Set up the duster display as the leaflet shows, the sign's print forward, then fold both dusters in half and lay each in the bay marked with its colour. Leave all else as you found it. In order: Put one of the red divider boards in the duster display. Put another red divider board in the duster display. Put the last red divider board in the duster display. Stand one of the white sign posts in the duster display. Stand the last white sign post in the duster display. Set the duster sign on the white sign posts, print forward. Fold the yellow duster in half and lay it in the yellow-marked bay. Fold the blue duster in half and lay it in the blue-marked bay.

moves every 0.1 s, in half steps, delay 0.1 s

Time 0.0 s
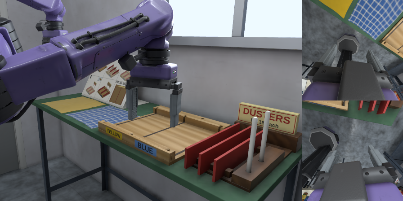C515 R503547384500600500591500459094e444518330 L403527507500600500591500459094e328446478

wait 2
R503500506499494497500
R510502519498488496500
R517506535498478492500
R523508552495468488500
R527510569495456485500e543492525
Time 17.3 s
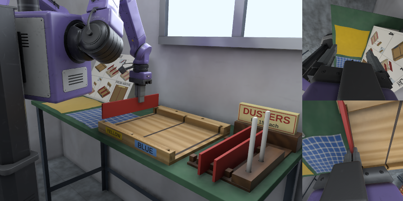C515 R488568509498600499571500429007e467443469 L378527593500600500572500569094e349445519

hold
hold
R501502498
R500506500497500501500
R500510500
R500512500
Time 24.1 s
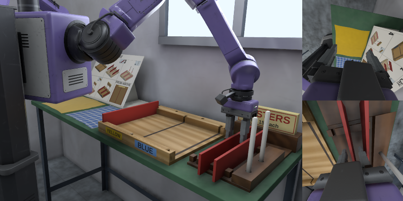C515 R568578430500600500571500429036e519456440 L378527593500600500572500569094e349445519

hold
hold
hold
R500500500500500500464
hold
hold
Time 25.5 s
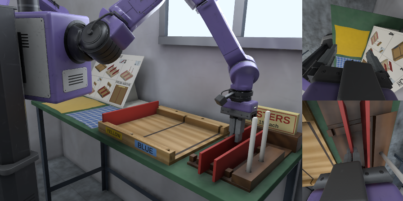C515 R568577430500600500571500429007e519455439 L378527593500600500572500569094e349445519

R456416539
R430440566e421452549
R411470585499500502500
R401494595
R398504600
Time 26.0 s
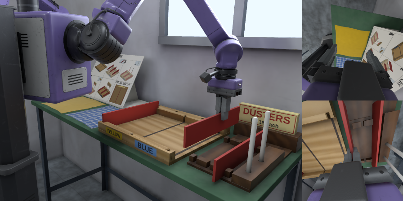C515 R557563442501600499571499429007e504445446 L378527593500600500572500569094e349445519

R398506600
R396504599500500504500
R395504601
R395504601e423496545
R398506600
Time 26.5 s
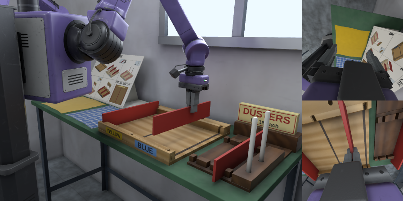C515 R536564463499600498571499429007e488441457 L378527593500600500572500569094e349445519

R405508593
R424518572
R450526547
R474524524
hold
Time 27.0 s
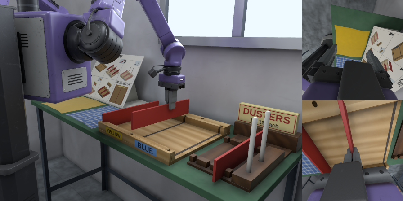C515 R519567479499600498571499429007e476442464 L377527593500600500572500569094e349445519

R497506505499500502500
hold
hold
hold
hold
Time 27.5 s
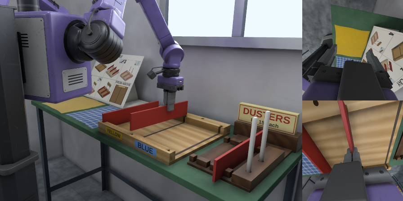C515 R518568480498600498571500429007e476443466 L378527593500600500572500569094e349445519

hold
R500500500
R498504499
R498508499
R498510499
R500510500
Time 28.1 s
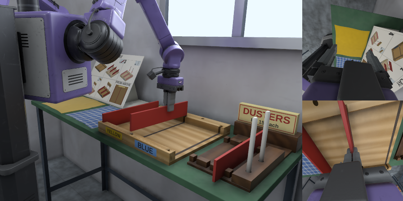C515 R518569480498600498571500429007e477443466 L378527593500600500572500569094e349445519

R502508504
R502508504
R502510504
R500512500501500498500
R500512500
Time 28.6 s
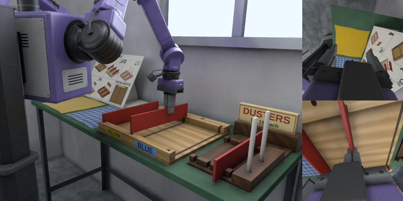C515 R519571480498600498571500429007e479444467 L378527593500600500572500569094e349445519

R499512497503500499500
R499512497503500499500
R499512497
R498512499501500498500
R498512499501500498500
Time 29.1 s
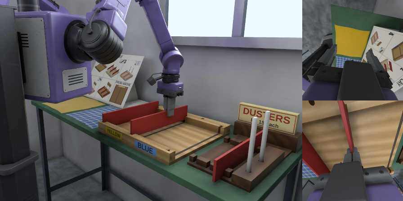C515 R519574480499600499571500429007e482445467 L378527593500600500572500569094e349445519

R498512499
R500512500
R500512500
R500510500
hold
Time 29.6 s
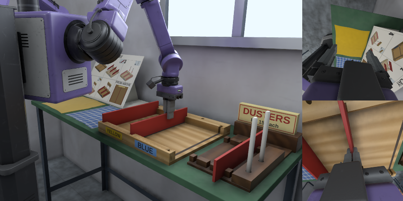C515 R519576480500600500571500429007e484446468 L378527593500600500572500569094e349445519

hold
hold
hold
R500502500500500500529
hold
hold
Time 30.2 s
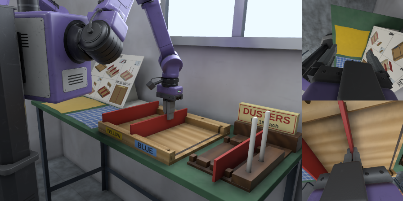C515 R518577480500600500571500429021e485446468 L378527593500600500572500569094e349445519

hold
R500494500
R500470500
R502438497
R513410485e429462463
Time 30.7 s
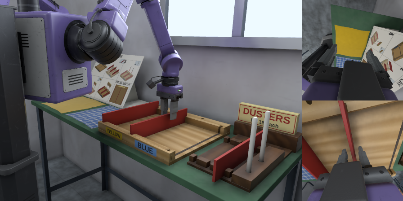C515 R519575480500600500571500429036e484446468 L378527593500600500572500569094e349445519

R530398469
R555420444
R577452422
R594482406
R602498400
